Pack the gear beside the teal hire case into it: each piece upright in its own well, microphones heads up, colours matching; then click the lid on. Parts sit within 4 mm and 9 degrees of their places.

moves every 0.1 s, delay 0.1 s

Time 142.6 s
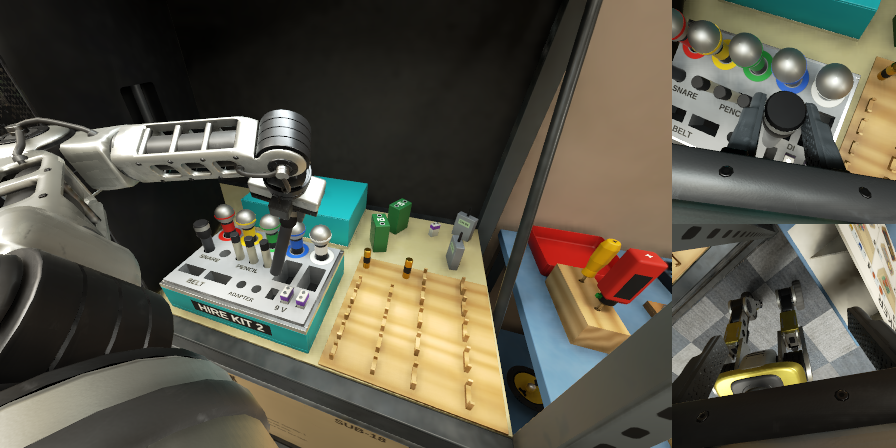C535 R566549246500600500573500431110e610511190 L473572358486582556596525488033e409535324 E543535

L464499502505482496500
L464500503505483497500
L464500503505483497500e486517479
L464501502506482497500
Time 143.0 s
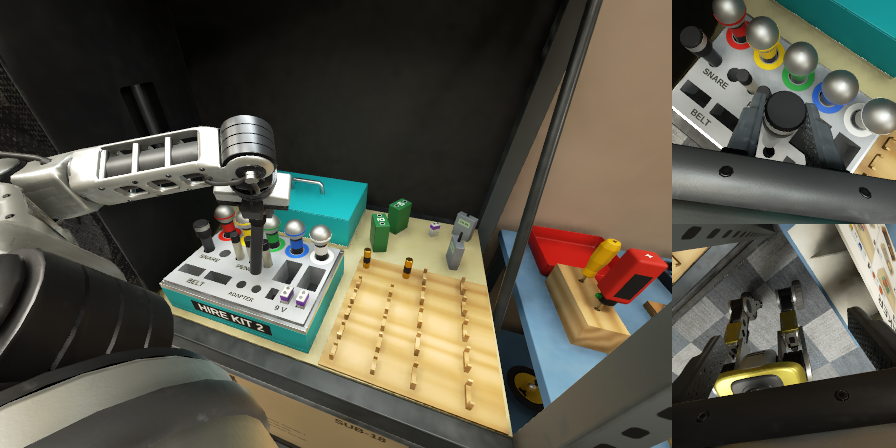C535 R566549246500600500573500431110e610511190 L457572359476579557597518516033e400541314 E543535

L465501503507482498500
L465502505507482499500e489500482
L466502506507482499500e490494484
L467502509507483499500e492490487
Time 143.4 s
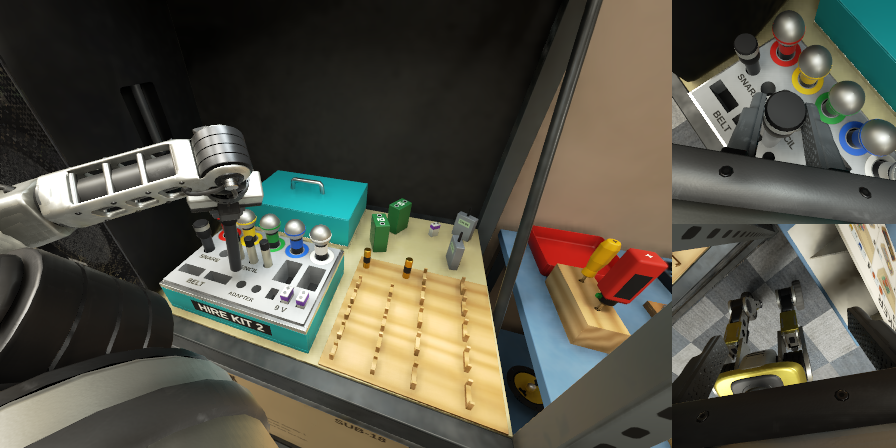C535 R566549246500600500573500431110e610511190 L439573361461573556588510547033e393545303 E543535

L470503513507483500500e495488494
L478503518508484501500e501489505
L487502522508486500500e507491514
L495501518506489500500
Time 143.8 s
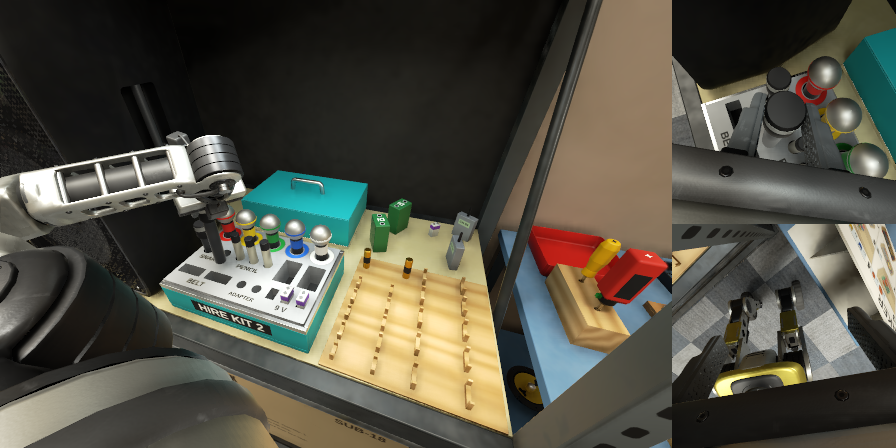C535 R566549246500600500573500431110e610511190 L427575368448567553573503568033e394540305 E543535

L500500512504493500500
L501500506
hold
hold
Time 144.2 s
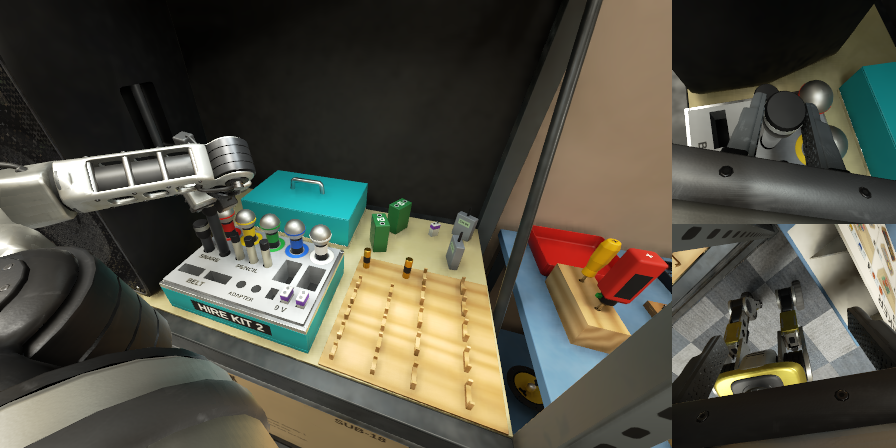C535 R566549246500600500573500431110e610511190 L427575373443565551567500574033e396539308 E543535

L501500500
L501502500500500501500
L500506500
L500511499
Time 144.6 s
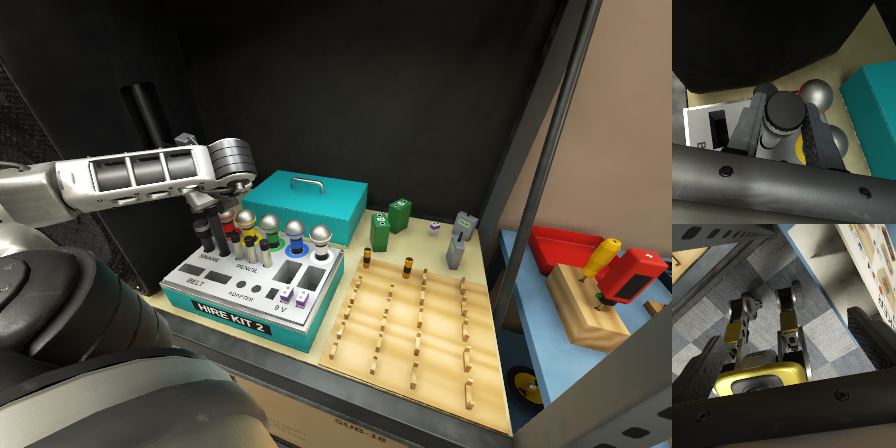C535 R566549246500600500573500431110e610511190 L427576373443564551567500574033e396539308 E543535

L500519499
L501527500
L501530500
L500530500499500500500
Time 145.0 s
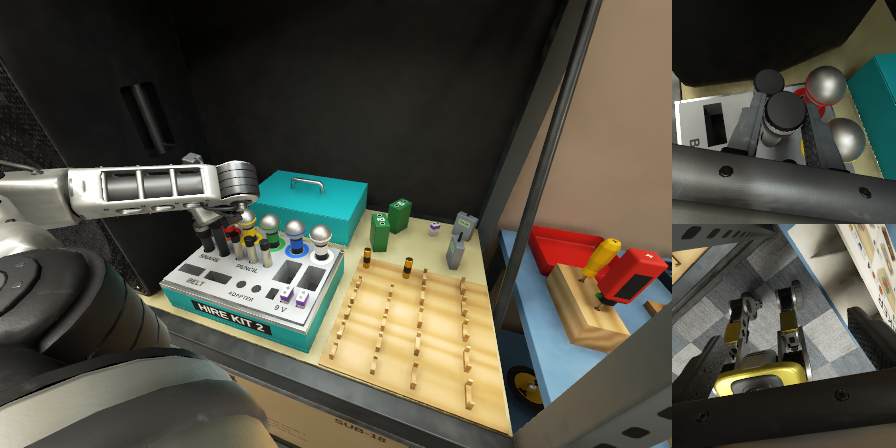C535 R566549246500600500573500431110e610511190 L427588373443564551567500574033e397538310 E543535

L500522499
L500512499
L500505499
hold
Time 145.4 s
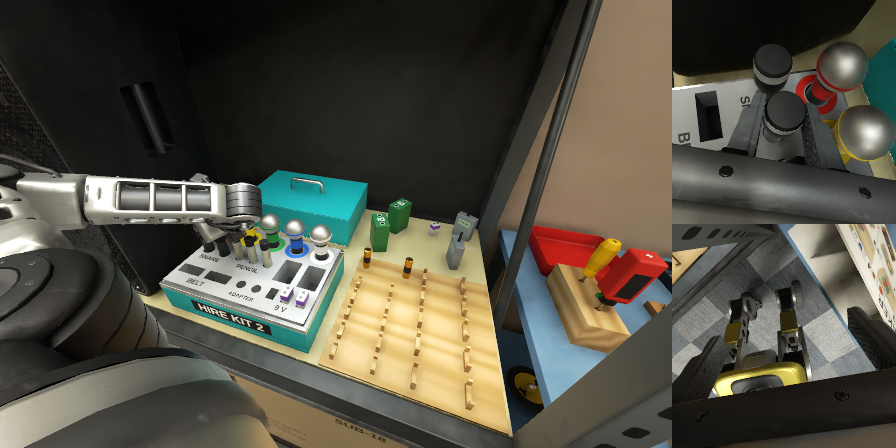C535 R566549246500600500573500431110e610511190 L427594373443564551567501574033e398538311 E543535

hold
L500501500500500500510
L500501500500500500508
hold
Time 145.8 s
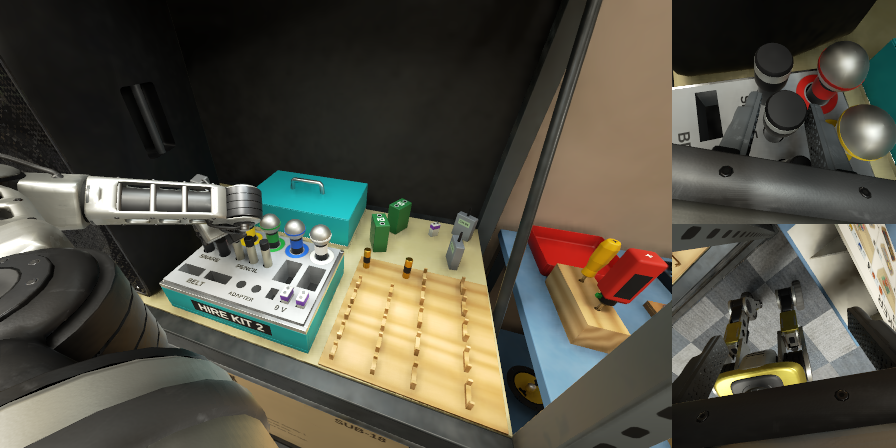C535 R566549246500600500573500431110e610511191 L427595373443564551567501574042e398538312 E543535

hold
L500499500
L502495499
L504489496
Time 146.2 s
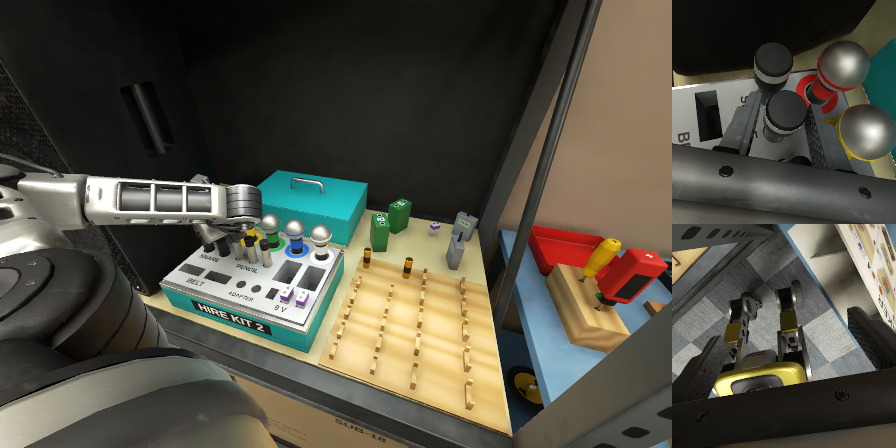C535 R566549246500600500573500431110e610511191 L427594373443564551567501574041e398538312 E543535

L508480493
L513473491500500499495
L524473495498504499500
L536478502495509498500
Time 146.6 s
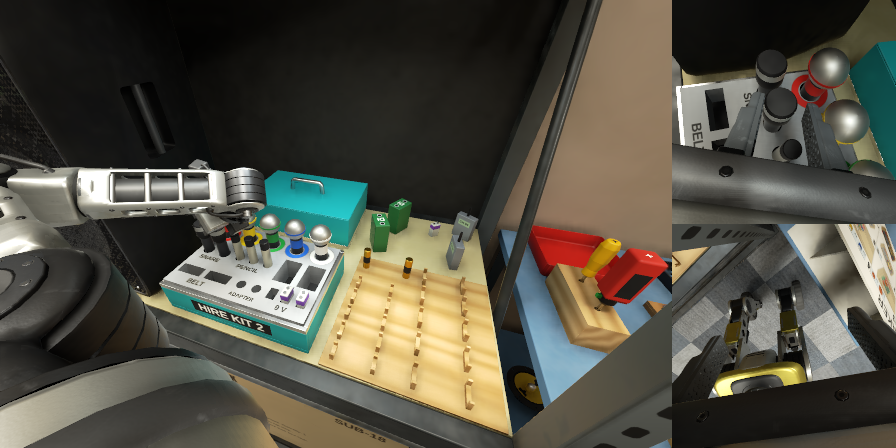C535 R566549246500600500573500431110e610511191 L432585370444565551567500574036e398538311 E543535

L546486507493512497500
L551492509493514496500
L554495509493515496500
L555498507493515496500
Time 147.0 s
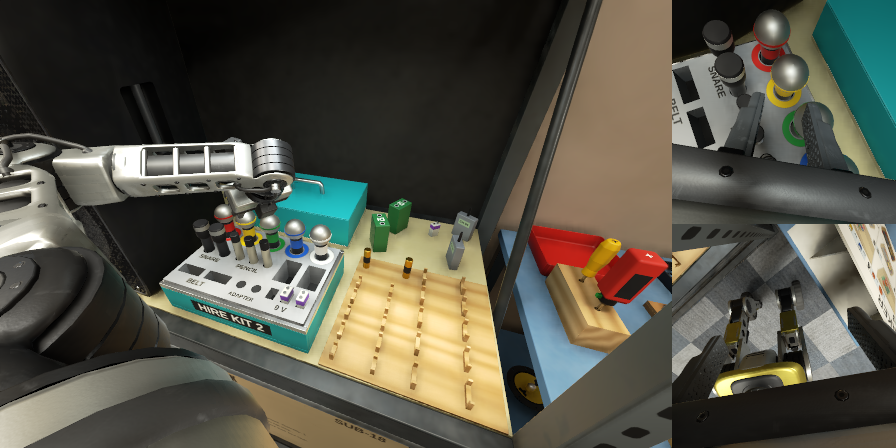C535 R566549246500600500573500431110e610511190 L453579372458573554581503559036e405537321 E543535

L556500505493515496500e530492523
L556502503493515496500e531490521
L556504501493516497500e533492520
L555506499493516497500e534495518
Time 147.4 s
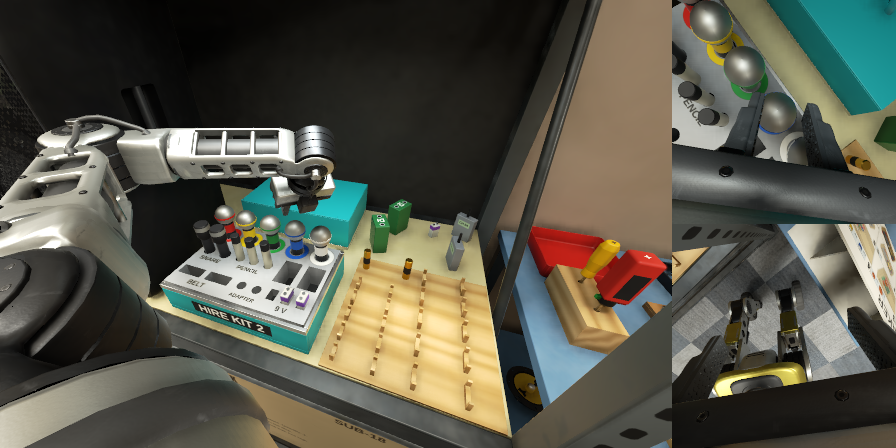C535 R566550246500600500573500431110e610511191 L481580374476581553593505535036e423533334 E543535

L554508498492515497500e532495515
L554510496492515497500
L554511495493516498500
L553514494493516499500
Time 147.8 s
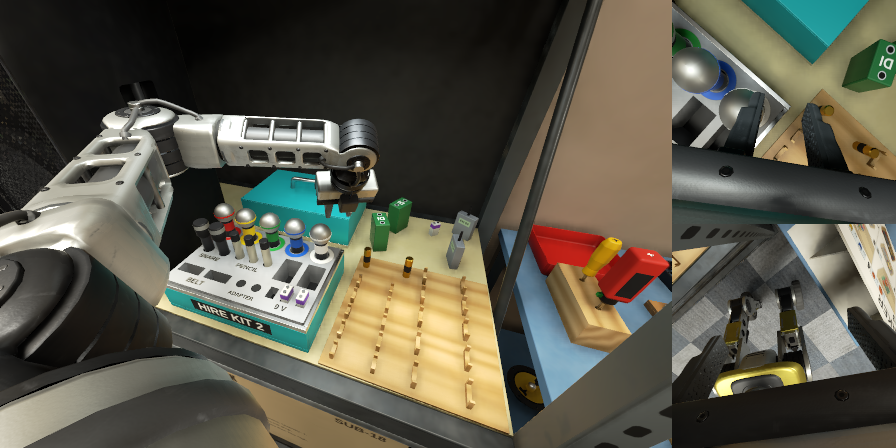C535 R566549246500600500573500431110e609511191 L505583372491588547599504512036e438531340 E543535

L551517493492515499500
L550520493492515498500
L549523493492516498500
L547526493492516499500
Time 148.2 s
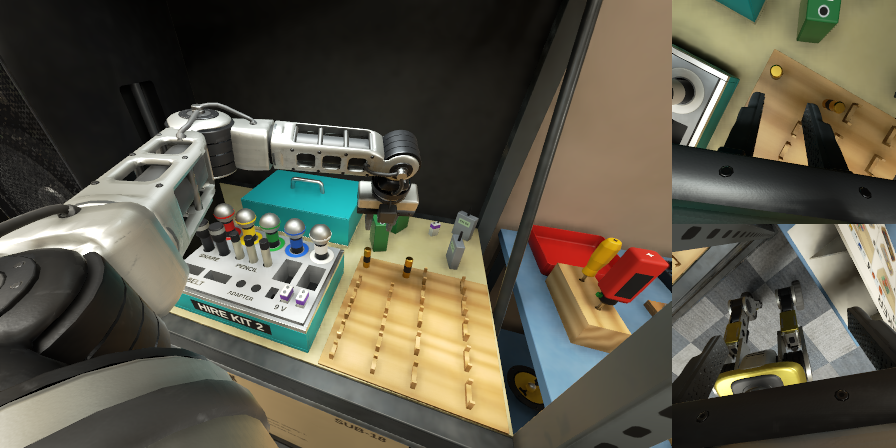C535 R566549246500600500573500431110e609511191 L525591370501593538600503491036e451532343 E543535

L541528495493514500500
L534527497494512500500e529511498
L523521499495509499500e519507498
L513513501497506499500
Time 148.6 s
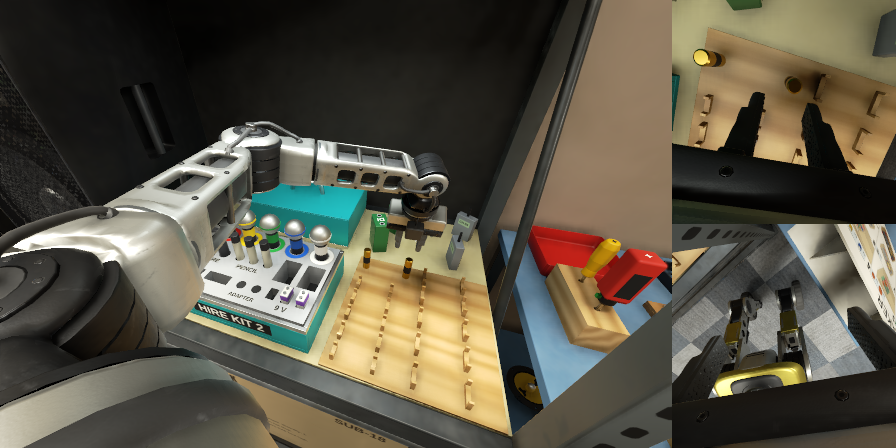C535 R566550246500600500573500431110e610511190 L542604367507596527596501471036e466538343 E543535

L505506501
hold
L499500500500500500500
hold
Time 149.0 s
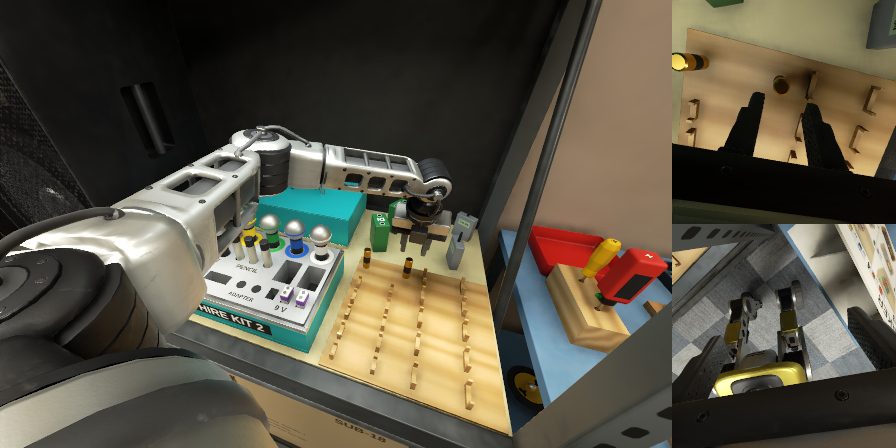C535 R566549246500600500573500431110e610511191 L544605368508597525594500467036e470539342 E543535

L500502501
L500511504
L500521506
L501528507
L502529507
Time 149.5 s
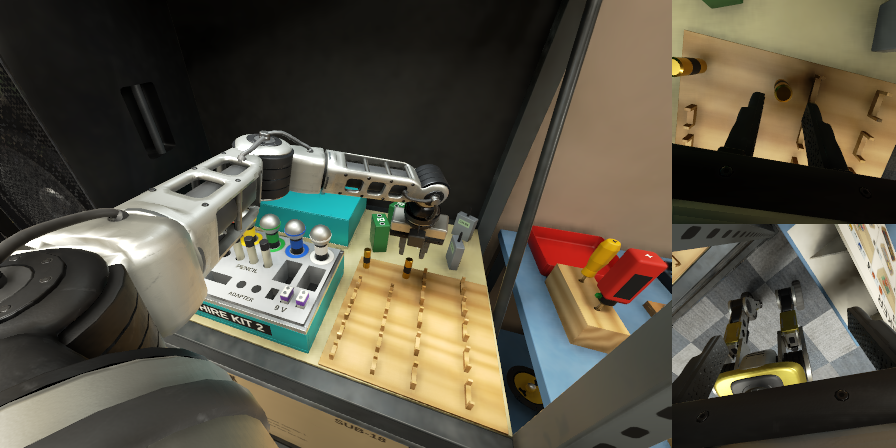C535 R566549246500600500573500431110e610511191 L544612369508597524595500467036e471543342 E543535

L501522505
L501512503
L501505502
hold
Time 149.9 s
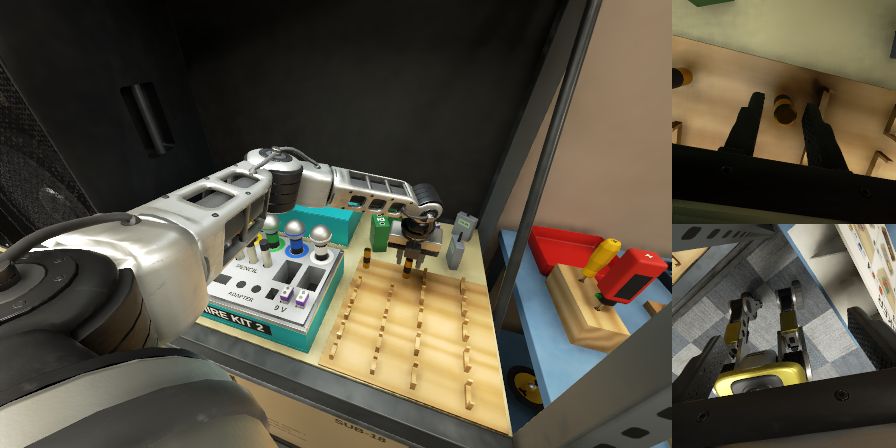C535 R566549246500600500573500431110e610511191 L545620371508597524595500467036e473546341 E543535

hold
L500500499500500500464
hold
hold
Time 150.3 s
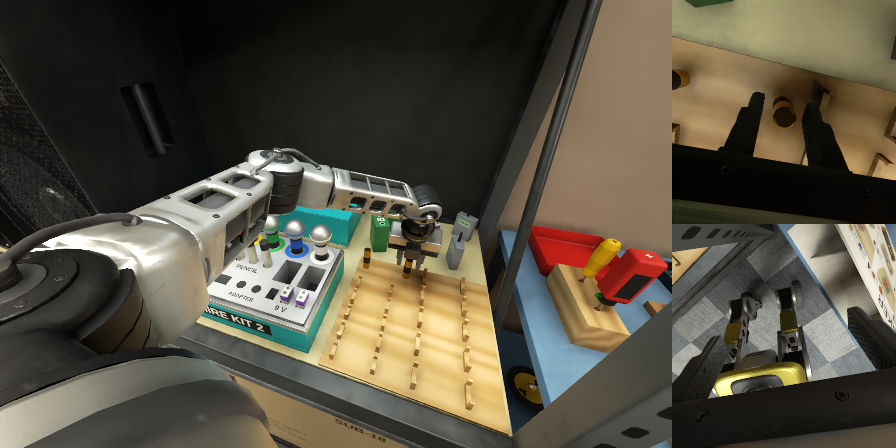C535 R566549246500600500573500431110e610511191 L545620371508597525594500467018e473547341 E543535

hold
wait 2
L500496500
L498492500499501500500
L491483496498505498500
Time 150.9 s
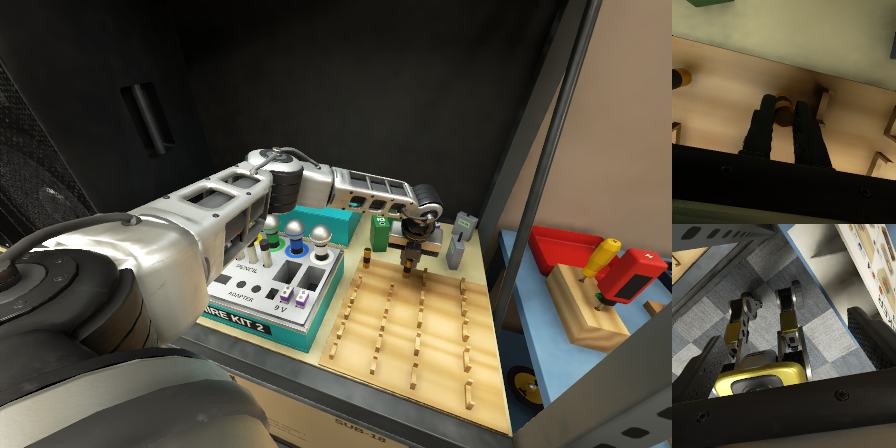C535 R566549246500600500573500431110e610511190 L545619371508597524594500467018e473546341 E543535

L481475491498510496500
L469472487498513496500
L461474484497516496500
L457476483497517495500
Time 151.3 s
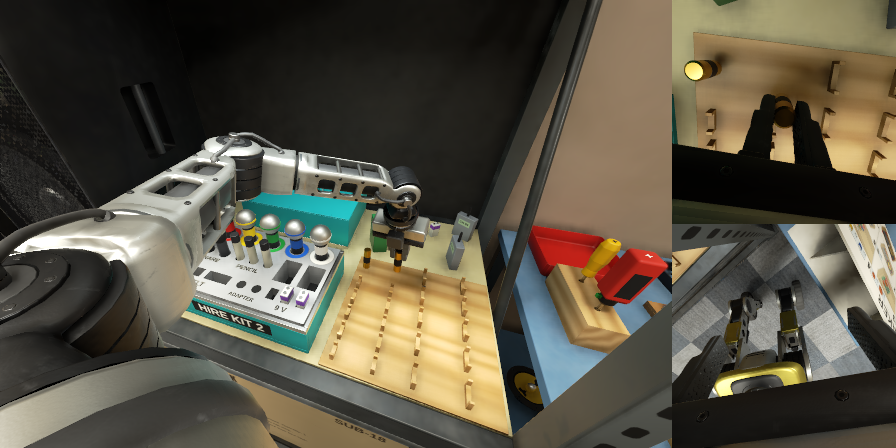C535 R566549246500600500573500431110e610511190 L534609367517597520588494452018e459542343 E543535

L454478482497517495500
L453480482498517496500
L452482483499517497500
L451485484500517497500
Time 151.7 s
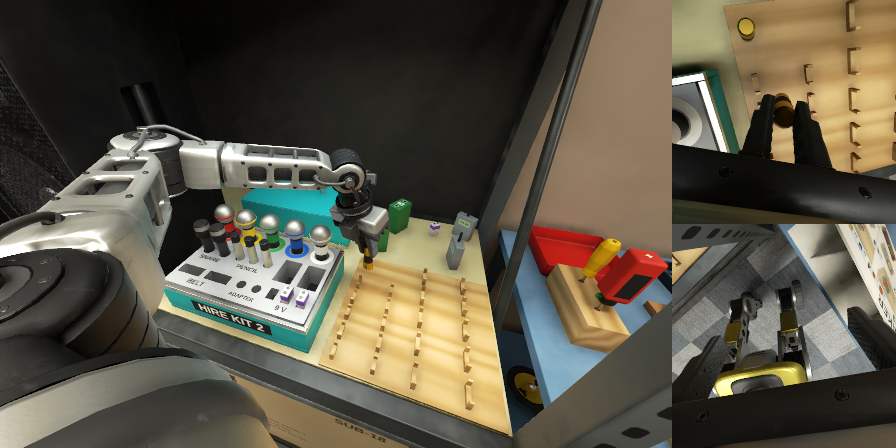C535 R566549246500600500573500431110e610511190 L514599359528595511572487432018e432538338 E543535

L450486484500517498500
L448489485501517499500
L448491487502517500500
L447494488503517501500
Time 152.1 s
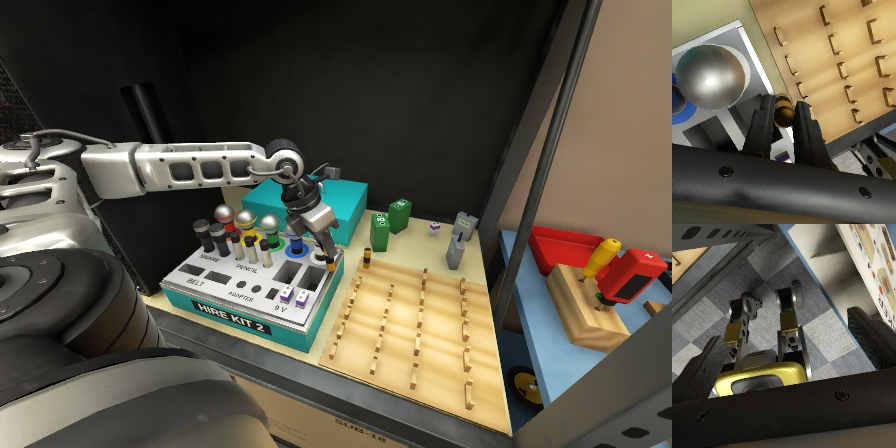C535 R566549246500600500573500431110e610511190 L489593352533594505549487414018e405536320 E543535

Re500500500 L446497489503517502500e466502458
L445501490504517502500
L446504492504517503500
L447507494504517504500
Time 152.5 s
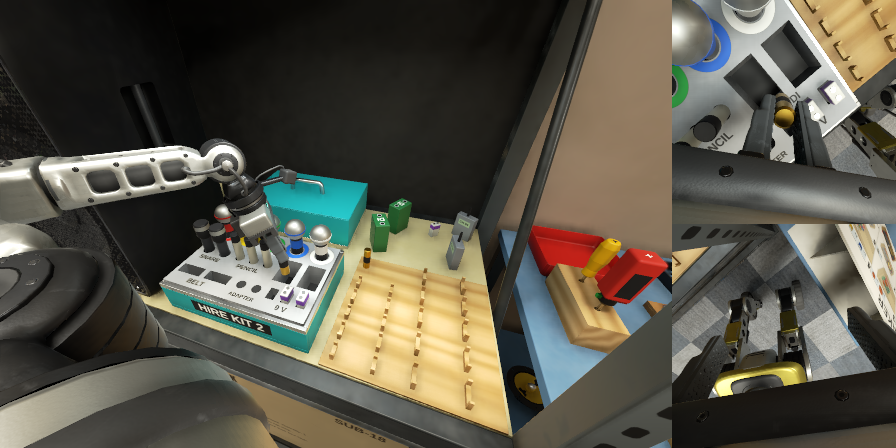C535 R566549246500600500573500431110e610511190 L468593348532595503529493404018e394537306 E543535

L452509495504516504500
L462509496503512504500e491501478
L474507498502508503500e495502486
L487503500501505502500e499502493
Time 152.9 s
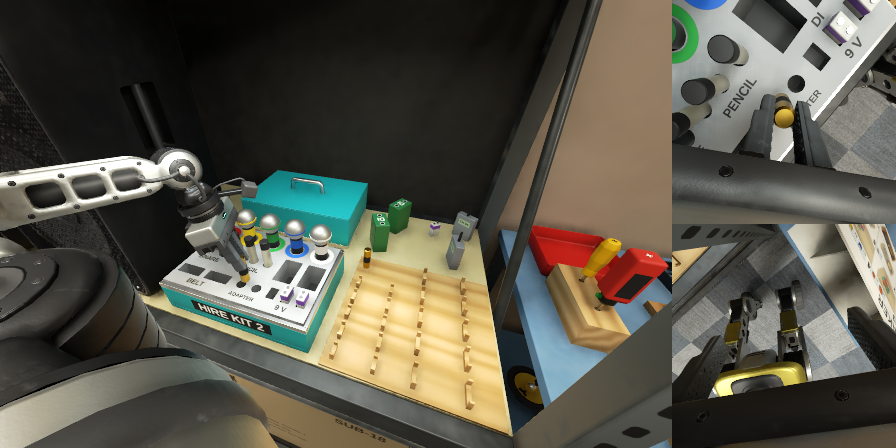C535 R566549246500600500573500431110e610511191 L448596346527596501507500400018e387536290 E543535

hold
hold
hold
L500502500
L501504500
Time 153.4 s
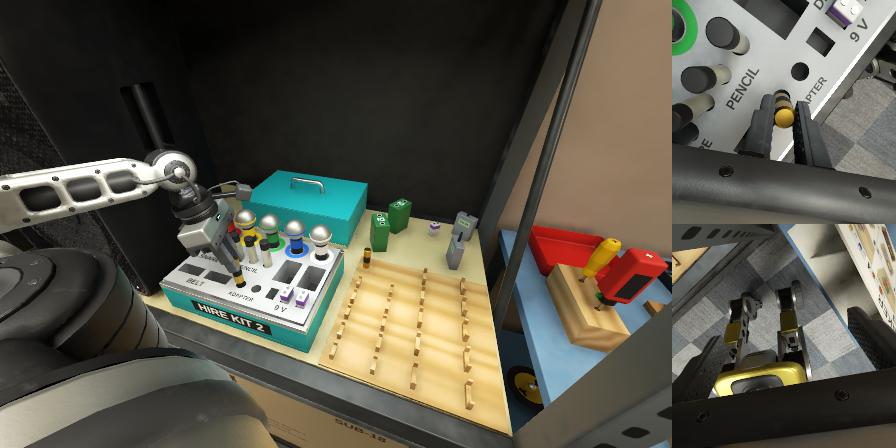C535 R566549246500600500573500431110e610511191 L447597346526597501505500400018e387537290 E543535

L501508500
L501512499
L500519499
L500523500
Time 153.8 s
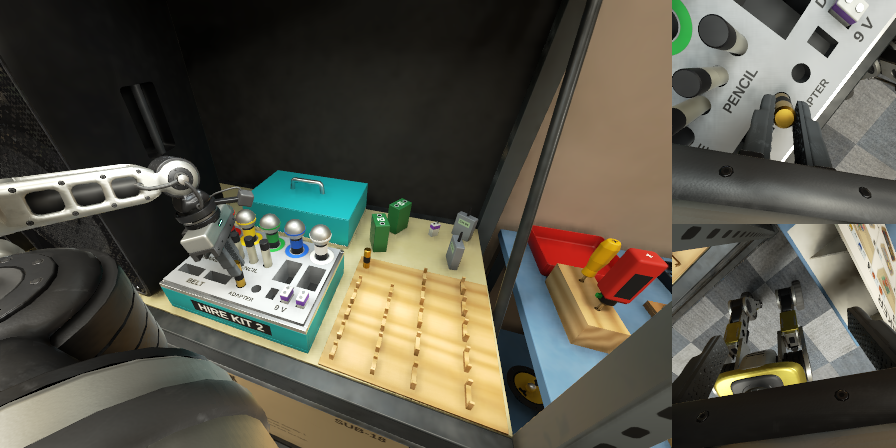C535 R566549246500600500573500431110e610511190 L447600346526597501505500400018e388536291 E543535

L500518500
L500510500
L500504500
hold
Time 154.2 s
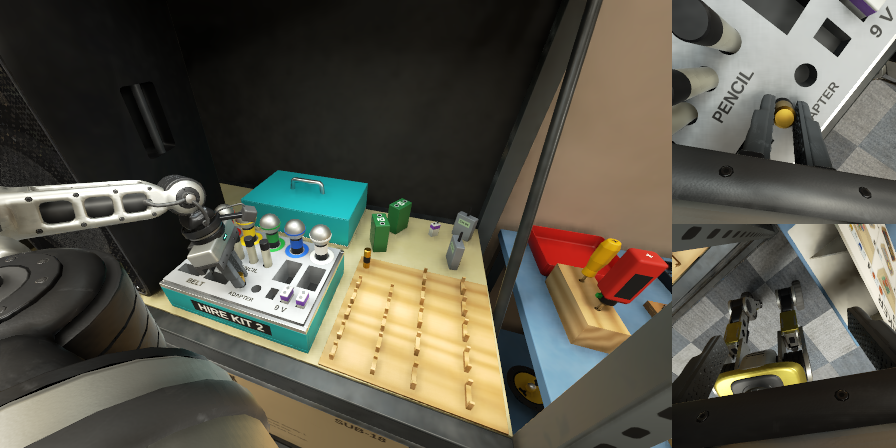C535 R566549246500600500573500431110e610511190 L447608346526597501505500400018e388536292 E543535

hold
L500500500500500500510
L500500500500500500508
hold
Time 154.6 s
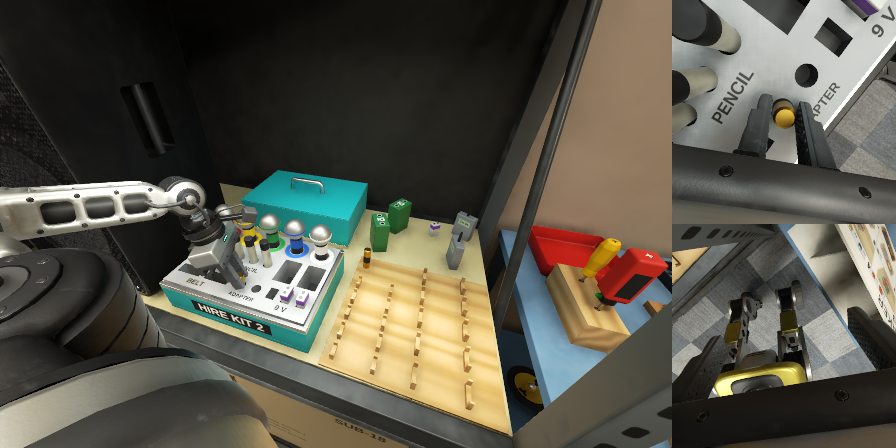C535 R566549246500600500573500431110e610511191 L447608346526597501505500400028e388536292 E543535

hold
L499497500
L499492500
L498483500e497503492
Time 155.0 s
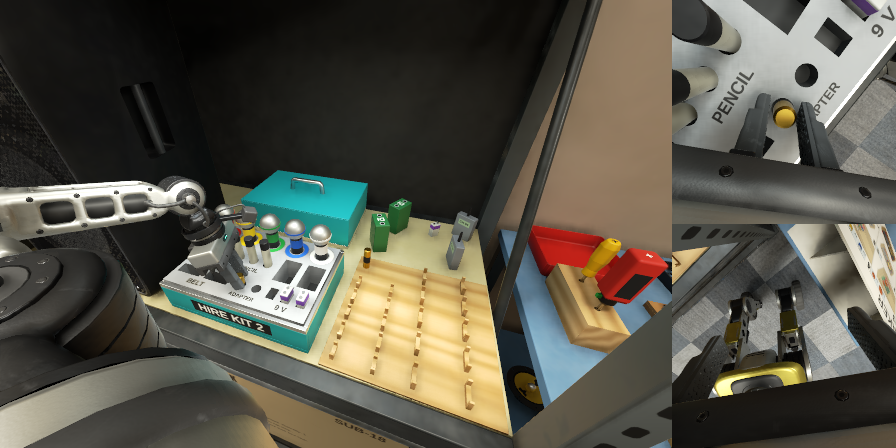C535 R566549246500600500573500431110e610511190 L447608346526597501505500400026e388536292 E543535

L496471500
L502464497
L514462493500500500500
L524462491
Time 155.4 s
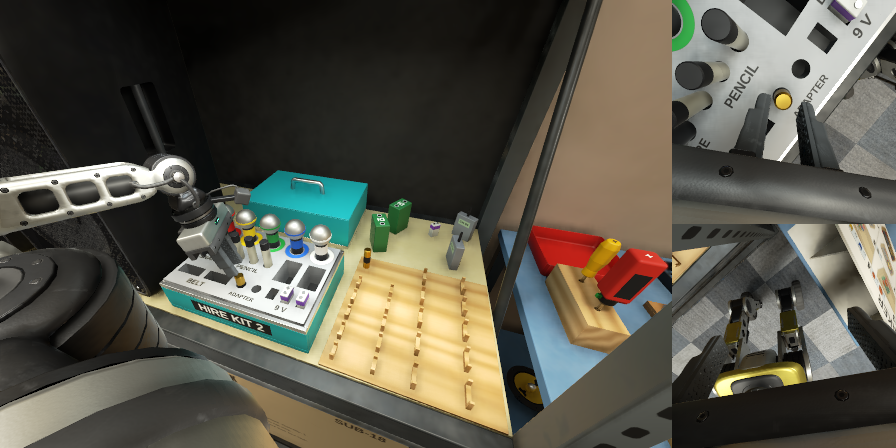C535 R566549246500600500573500431110e610511191 L447596346526597501505500400026e387536289 E543535

L529464490e504501515
L526471492e506503518
L518480496
L510489499
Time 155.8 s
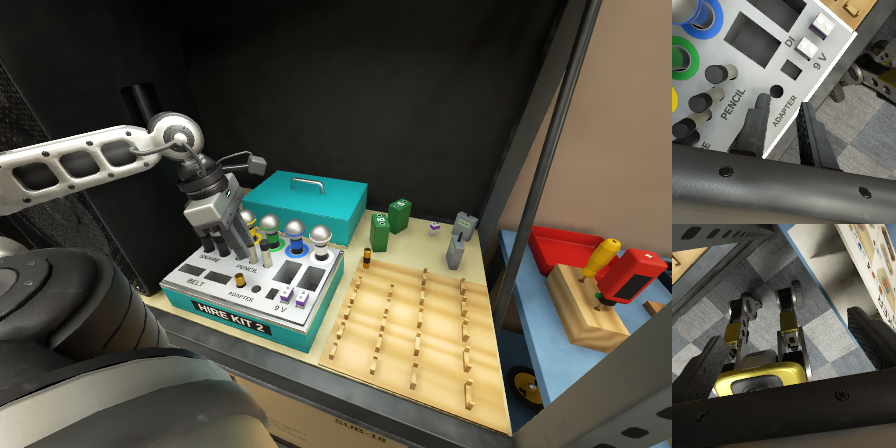C535 R566549246500600500573500431110e610511191 L457581342525597502506500400026e389536294 E543535

hold
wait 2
L500500500
hold
B499500496
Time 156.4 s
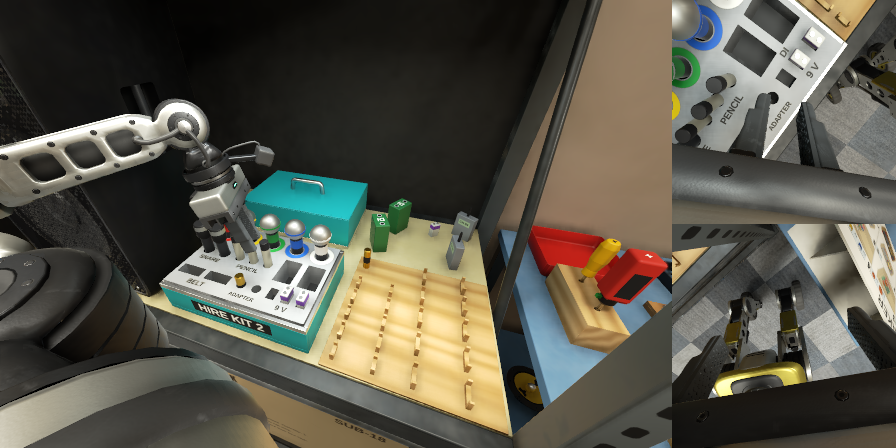C535 R566549246500600500573500431110e610511191 L460578341526597501505500400026e390536297 E543535

B496500490
B493500483
B491500476
B488500469
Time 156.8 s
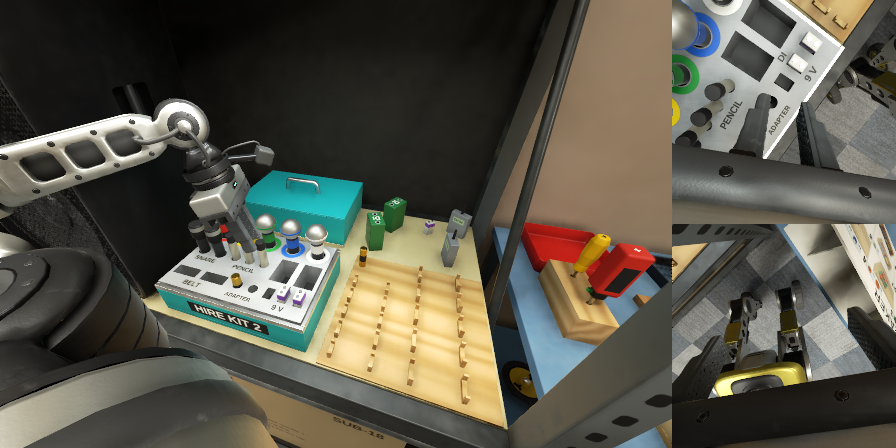C535 R566549246500600500573500431110e609511189 L460578341526597501505500400026e390536297 E543535

L501500500 B485501463
R500500499 B483501457
B481501451
B479501445
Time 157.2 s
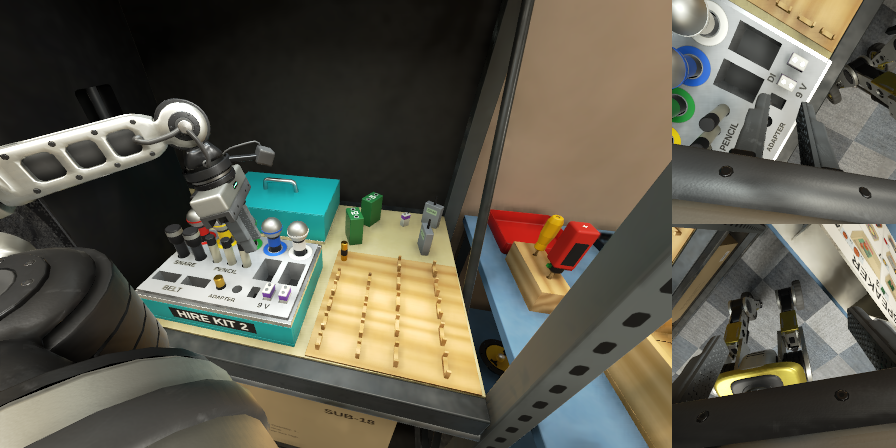C535 R566549246500600500573500431110e610511190 L460578341526597501505500400026e390536297 E543535

B477501440
L500500500 B476501435
B474502431
B472502428
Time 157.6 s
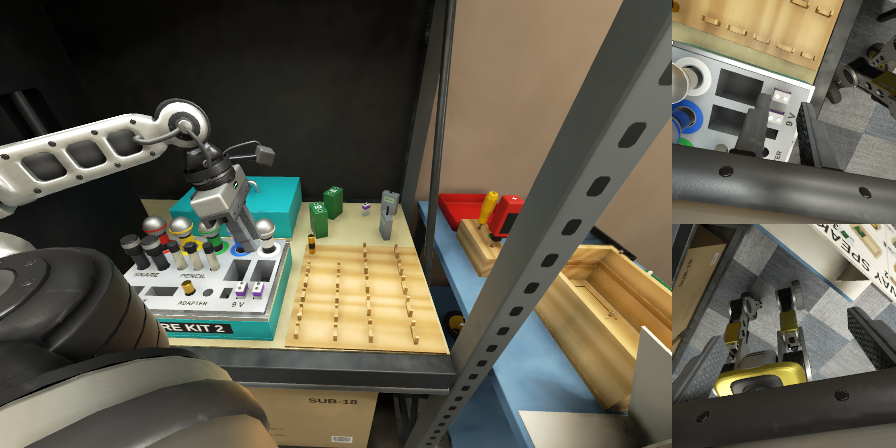C535 R567549246500600500573500431110e610511190 L460578341526597501505500400026e390536297 E543535

B471502425
R500500499 B470502422
B469502420
L500500500 B469502419
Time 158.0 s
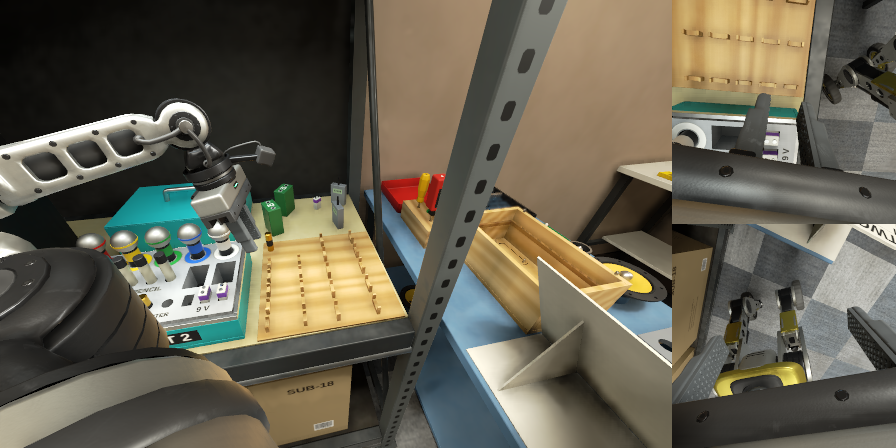C535 R567549246500600500573500431110e607511185 L460578341526597501505500400026e391536299 E543535

B469503419
B469503418
B469502418
B469502420
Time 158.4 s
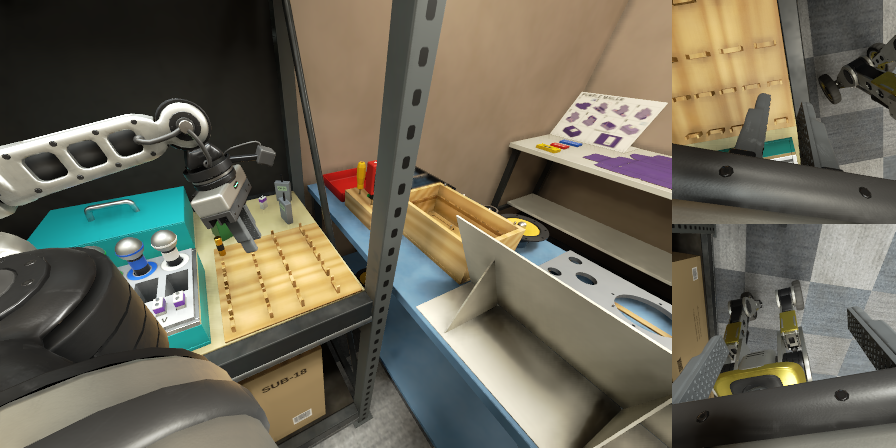C535 R567549246500600500573500431110e610511190 L460578341526597501505500400026e390536297 E543535

B470502422
R499499500 B471502423
B472502426
B473502430
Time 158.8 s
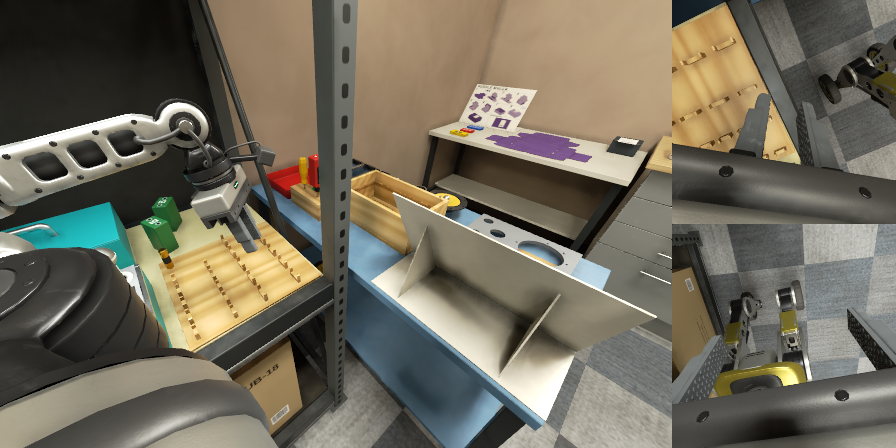C535 R567549246500600500573500431110e610511190 L460578341526597501505500400026e390536297 E543535

B474502434
B476501438
B478501443
L500500500 B480501448
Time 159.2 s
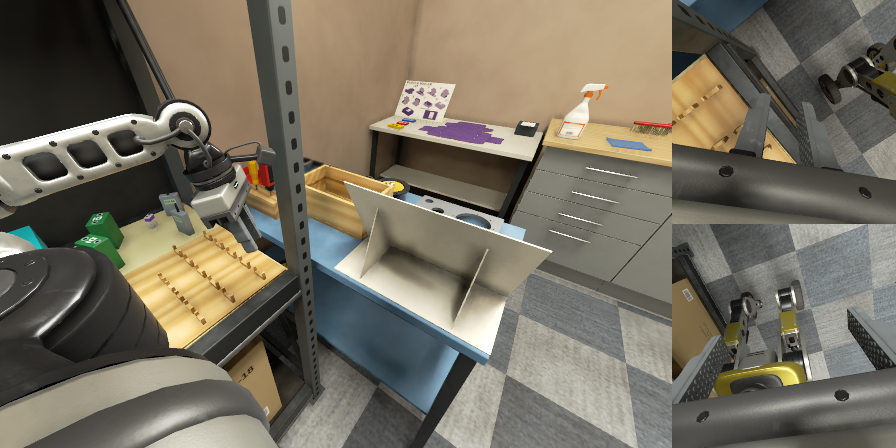C535 R567549246500600500573500431110e610511190 L461578341526597501505500400026e390536297 E543535

R500500501 B482501454
B485500460
B488500467
L500500500 B490500473
